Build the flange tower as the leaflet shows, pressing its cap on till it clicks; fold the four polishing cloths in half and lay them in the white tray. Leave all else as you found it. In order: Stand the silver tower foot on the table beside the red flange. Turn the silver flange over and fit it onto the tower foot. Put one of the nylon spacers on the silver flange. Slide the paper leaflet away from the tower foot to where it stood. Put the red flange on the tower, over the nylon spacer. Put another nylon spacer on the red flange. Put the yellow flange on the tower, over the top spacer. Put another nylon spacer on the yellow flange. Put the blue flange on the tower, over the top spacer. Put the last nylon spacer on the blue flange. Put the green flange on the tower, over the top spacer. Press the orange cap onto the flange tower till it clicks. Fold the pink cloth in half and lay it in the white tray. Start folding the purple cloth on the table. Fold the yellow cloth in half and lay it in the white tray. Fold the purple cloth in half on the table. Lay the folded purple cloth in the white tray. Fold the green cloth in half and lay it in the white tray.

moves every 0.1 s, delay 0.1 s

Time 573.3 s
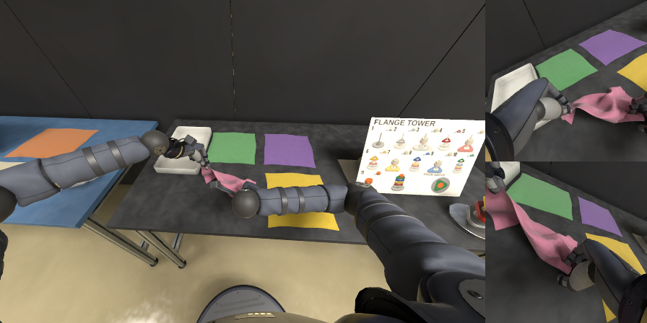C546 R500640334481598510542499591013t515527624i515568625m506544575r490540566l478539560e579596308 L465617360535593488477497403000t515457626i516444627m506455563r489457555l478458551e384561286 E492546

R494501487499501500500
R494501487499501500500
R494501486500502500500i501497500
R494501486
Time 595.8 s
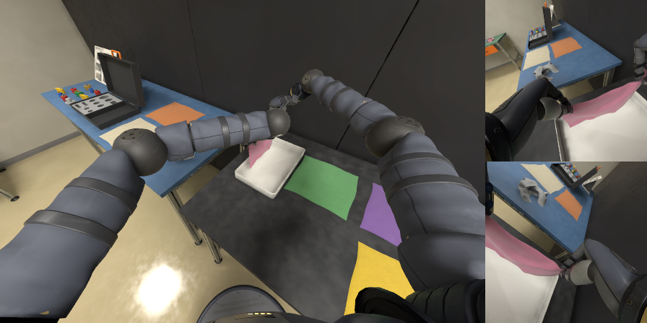C546 R538599411502600508419497558000t512540625i517551626m506545563r490543556l478541551e582554321 L511599374519593532582504442000t515457626i516445627m506455563r489457555l478458551e450554311 E492546

hold
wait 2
R499501500 L499502500
R498504501501500500500 L498504501
R497507502501500501500 L497507502
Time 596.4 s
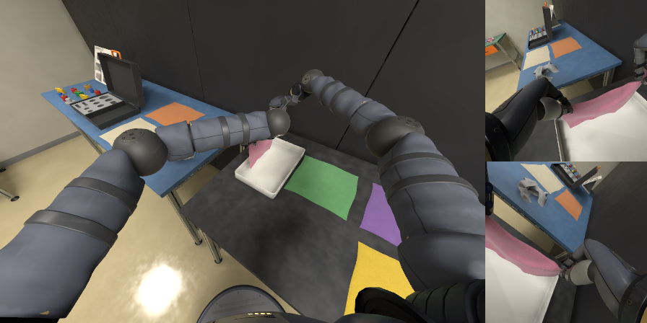C546 R538599411502600508419497558000t512540625i517551626m506545563r490543556l478541551e582554321 L511599374519593532582504442000t515457626i516445627m506455563r489457555l478458551e450554311 E492546

R496509502501500501500 L496509502501499501500
R495510503501499501500 L495511502
R494512503501499501500 L495512502501500501500
R494513503501500501500 L495512503501500501500
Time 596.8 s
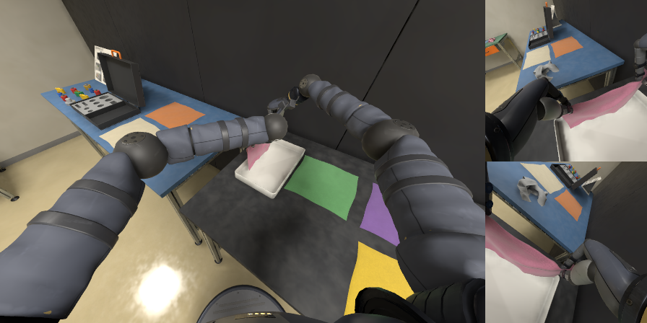C546 R537603412501600510418495558000t512540625i517551626m506545563r490543556l478541551e581556321 L510603375518593533582505443000t515457626i516445627m506455563r489457555l478458551e449556311 E492546

R495513502501500501500 L495513502
R498513501501500501500 L497514501
R500513500 L500513499
R503512498 L503512498e504512499
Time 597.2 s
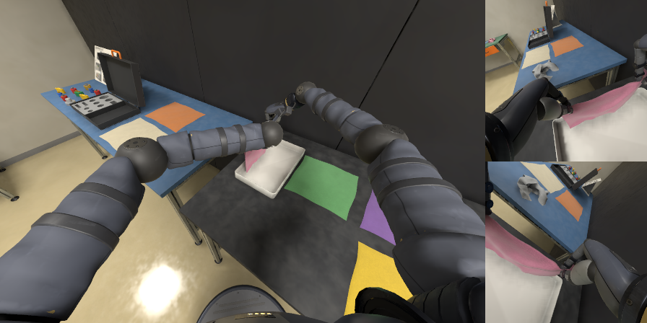C546 R535609413500599511418493557000t512540625i517551626m506545563r490543556l478541551e579560321 L508609376517592534582506443000t515457626i516445627m506455563r489457555l478458551e448560311 E492546

R505512496 L505512496e504514498
R507511495499500499500 L507511495e506512498
R508510494499500498500 L509509494499500499500
R509509493499500498500 L509509493498500498500
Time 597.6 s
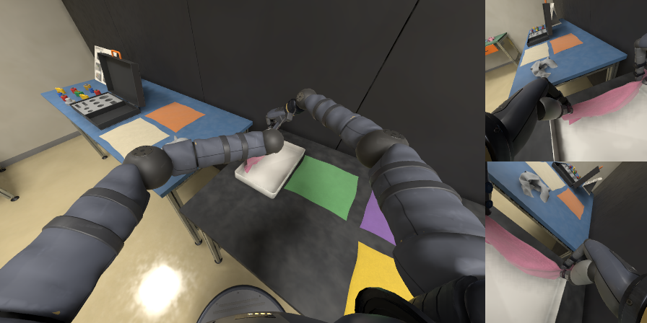C546 R536614412500599511418494557000t512540625i517551626m506545563r490543556l478541551e581563320 L510614375517592534582506443000t515457626i516445627m506455563r489457555l478458551e450565310 E492546

R509509493498500498500 L509509493499500498500
R509509493 L509508493499500498500
R509508493499500498500 L508509493499500498500
R509508494499500498500 L509509493499500498500
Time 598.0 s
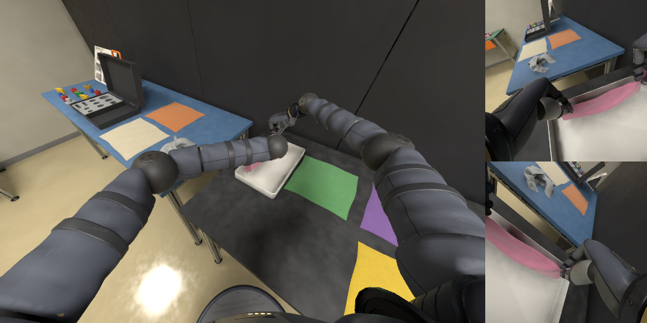C546 R541618409503600508418497558000t512540625i517551626m506545563r490543556l478541551e585564319 L514618372519593532582503443000t515457626i516445627m506455563r489457555l478458551e452568309 E492546

R509509494498500498500 L509508493498500498500
R509509493 L509509494
R508509493499500498500 L509509494499500498500
R509509493498500498500 L509509493499500498500
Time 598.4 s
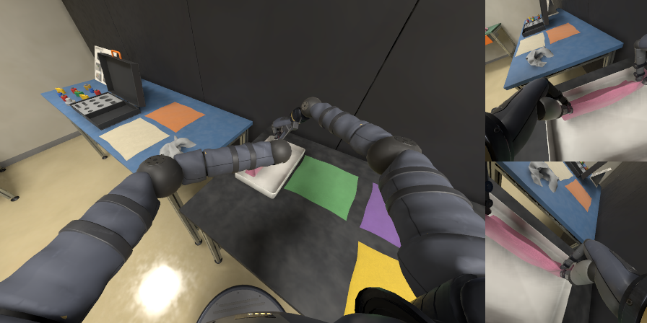C546 R545622406505600507418501558000t512540625i517551626m506545563r490543556l478541551e588565317 L518622369522593530582499443000t515457626i516445627m506455563r489457555l478458551e455570308 E492546

R508508493498500498500 L508508493498500498500
R508509493499500498500e507500497 L508509493498500498500
R509509494499500498500e506498498 L508509494499500498500
R509508494498500498500 L509509494499500498500
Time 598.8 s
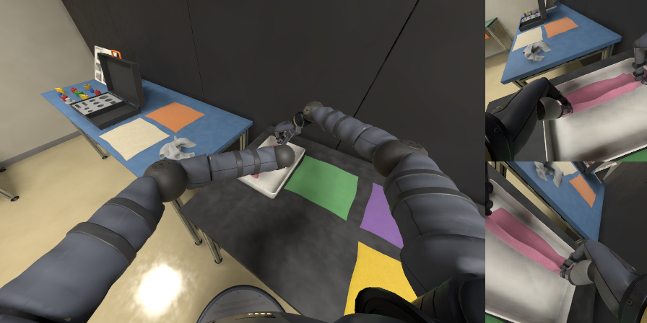C546 R548626403509600504418505558000t512540625i517551626m506545563r490543556l478541551e591566316 L522626366525593528582495443000t515457626i516445627m506455563r489457555l478458551e457573307 E492546

R508509494498500498500 L509509493498500498500
R508510493499500498500 L509509493498500498500
R509509493499500498500 L508509494499500498500
R509509493498500498500 L508509494499500497500
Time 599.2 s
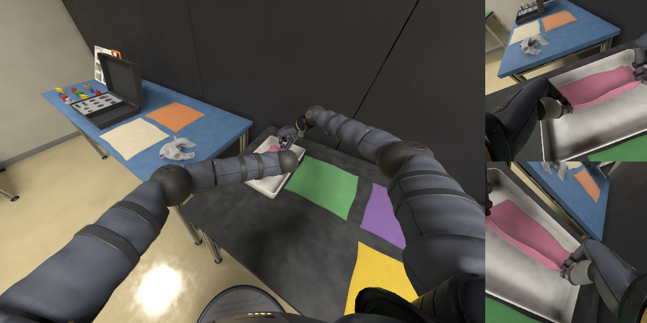C546 R552630400511599502419508557000t512540625i517551626m506545563r490543556l478541551e593566314 L526630363527593526582492443000t515457626i516445627m506455563r489457555l478458551e460576306 E492546

R508509494498500498500 L509509493498500497500
R507508495498500498500 L508508494
R507507495499500498500 L507506495499500499500
R506505496 L504505496499500499500
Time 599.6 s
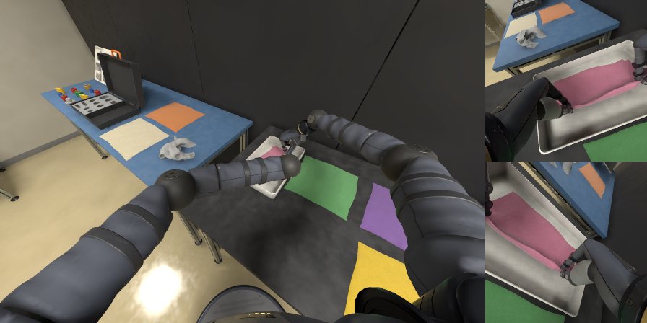C546 R556634398514599499419512557000t512540625i517551626m506545563r490543556l478541551e595567313 L530634360530592524581488443000t515457626i516445627m506455563r489457555l478458551e462578305 E492546

R504503497499500499500 L503504497e500508496
L501502499500500499500
hold
hold
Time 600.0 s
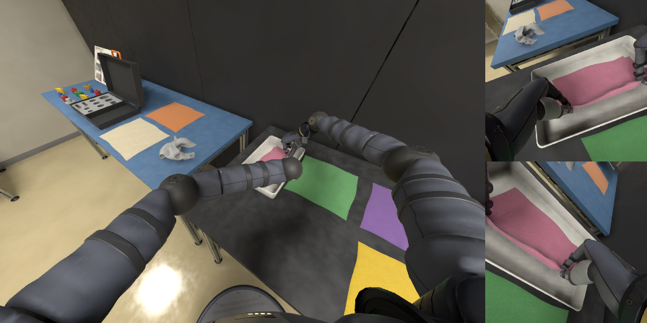C546 R558636396516599498419514557000t512540625i517551626m506545563r490543556l478541551e596568313 L531636359532592523581486443000t515457626i516445627m506455563r489457555l478458551e462581303 E492546

R500500500 L500500499
Rt505522491 Lt502478491i505525490
Rt504514494i501487494m500500503r500499502l500499501 Lt501486495i503517494m500501503r500501502l501501502
R500501499t503498498i499503499m500499506r500499504l501498505 L501500499499500500500t500503498i501501498m500502507r500501504l501503504
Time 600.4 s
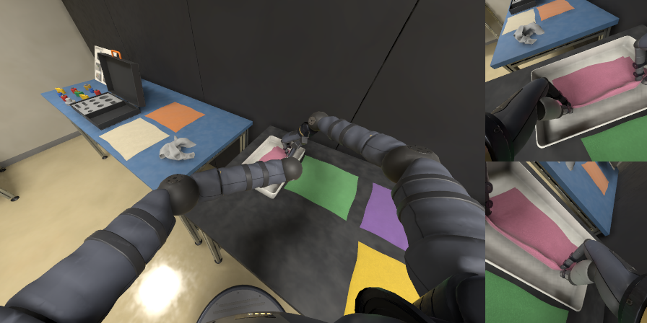C546 R558636396516599498419514557000t512540625i517551626m506545563r490543556l478541551e596568313 L531636359532592523581486443000t515457626i516444627m506455563r489457555l478458551e462581303 E492546

R501501499500500499500t503488500i498517501m500499510r500497507l501497506 Lt500514499i499487500m500501507r501502508l501501505
Rt503486500i498517500m500499508r500498508l501499507 Lt499516498i498486499m500501508r500501505l501502507
R501500499t502487501i498516500m500499504 L501500499t499515499i498487499m500500505l500501505
Rt501495500i500505499m500500502r500500502 L501500499t499507500i499496499r500500502
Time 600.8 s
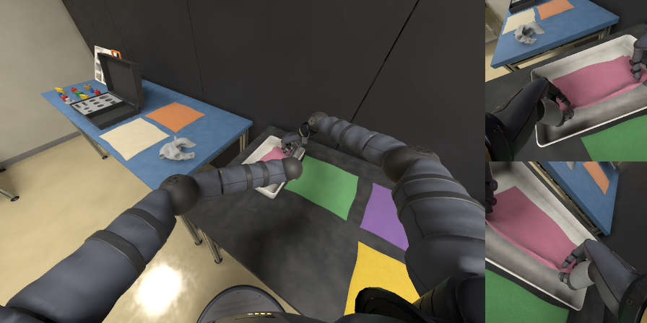C546 R558636396517599498419515557007t515531624i515564626m507543572r490540563l479539557e596568313 L531636358532592522581486444007t516468625i516436626m506456570r490459562l479460556e463581303 E492546

R501500499t500499500i501500500r500500501l500500501 L501500499t500502501m500500502r500500502
Ri500498500 L501500499500500499500t500499500m500500501r500500502
R501500499 L501500499t500499500i500501500r500500502
R500500499500500499500 L501500499
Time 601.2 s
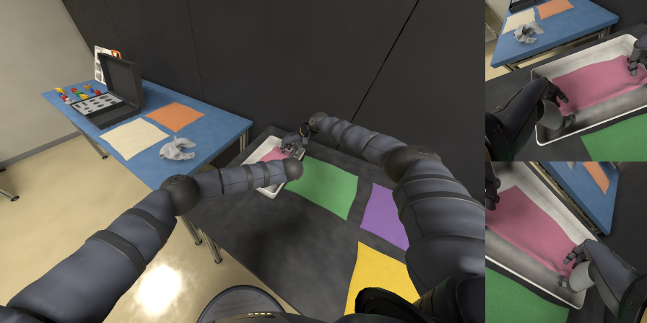C546 R559636396517599498419515557015t515526624i515568625m507543574r490540566l479539559e596568312 L532636358532592522581485444015t515475625i515432625m506457574r490459564l478461559e463581303 E492546

R500500499 L501500499
R501499499 L501499499499499500500
R502496499 L501495499
R502491499499500499500 L502491499500500499500
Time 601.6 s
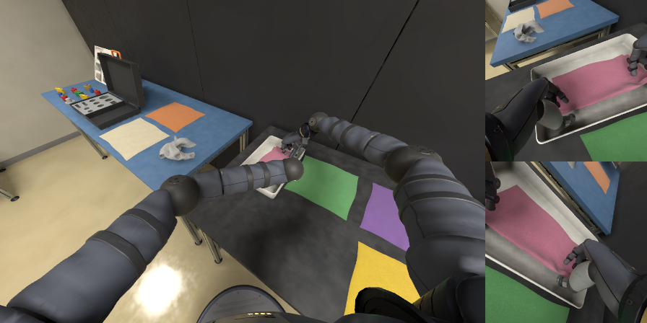C546 R559636395518598498419515557015t515526624i515568625m507543574r490540566l479539559e597568312 L532636358532592522582485444015t515474624i515432625m506457574r490459566l478461559e463581303 E492546

R502489498 L502489498
R502487498499500499500 L501488498499500499500
R501482499499500499500 L501483499498500498500
R500477500499500498500t500495500i500505500 L500477500t500505500i500495500
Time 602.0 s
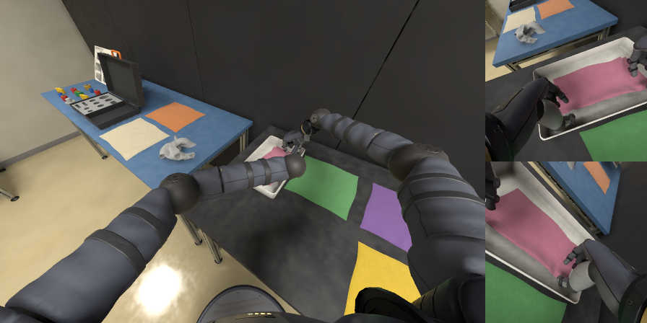C546 R560632395519598497419517557015t515526624i515568625m507543574r490540566l479539559e598565312 L533632357534592521581483444015t515474624i515432625m506457574r490459566l478461559e463579304 E492546

R498475501t500491500i500508500 L499475501t500509500i500491500
R497476501t500492500i500508500 L498476501e496482506
R498477501 L497477502e495478507
R498479502 L497479502e497480506
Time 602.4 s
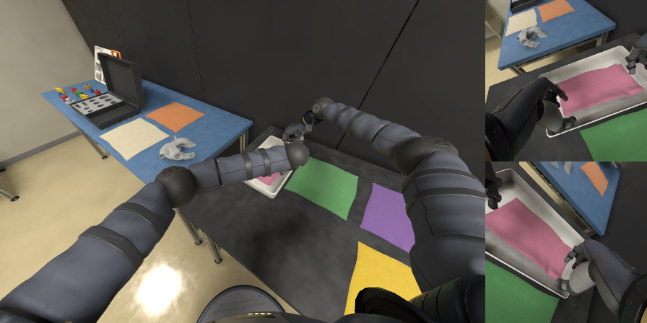C546 R560622395520598496420519557025t515519624i515575625m507543574r490540566l479539559e598561312 L533621357535591520581481444025t515481624i515425625m506457574r490459566l478461559e462574306 E492546

R498487501 L499487501
R499495500
hold
hold
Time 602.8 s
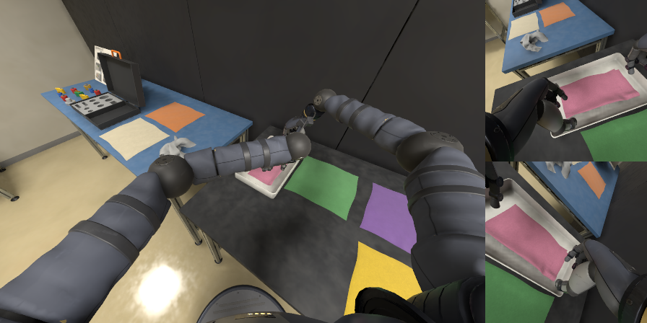C546 R559616395520598496420519557028t515517624i515577625m507543574r490540566l479539559e598558313 L533616358535592520581481445028t515483624i515424625m506457574r490459566l478461559e461569307 E492546

R499499501500503501500 L494500503500503500500
R497499502501506501500 L488499507501506500500
R496498503502509501500e502496500 L482498511502509501500
R495498504502511501500e502494499 L479498513502512501500
